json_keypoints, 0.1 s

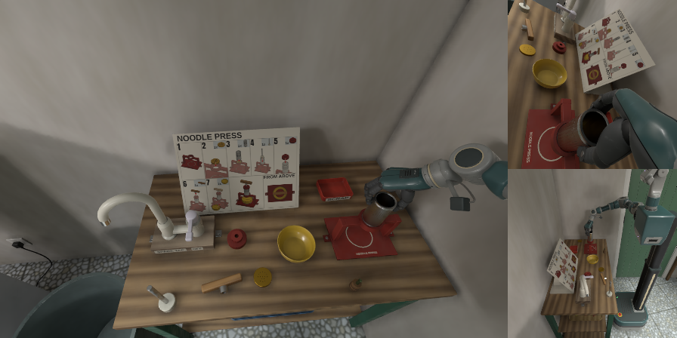R 457 -394 1000, -1 0 -100, 53 85 -1, 48, tips 14 14 124, 24 78 125, 6 76 125, -9 40 61, -21 40 55. Base. Camera 130 -12 1543, 66 -5 -75, -7 -100 0
{"arm": {"points": [458.5, -394.0, 1119.9, 439.1, -422.7, 1000.1, 475.3, -365.0, 999.8], "thumb": [14.4, 14.0, 124.4], "index": [24.0, 77.8, 125.2], "middle": [6.1, 76.4, 125.1], "ring": [-9.4, 40.0, 60.9], "little": [-20.7, 40.0, 55.3]}, "base": [0.0, 0.0, 0.000]}

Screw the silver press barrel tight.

{"arm": {"points": [458.1, -396.7, 1120.3, 435.0, -411.2, 1000.4, 478.7, -380.6, 1000.2], "thumb": [16.6, 37.9, 120.3], "index": [22.6, 65.0, 123.4], "middle": [5.8, 63.7, 122.0], "ring": [-10.4, 40.0, 58.6], "little": [-20.8, 39.5, 54.6]}}
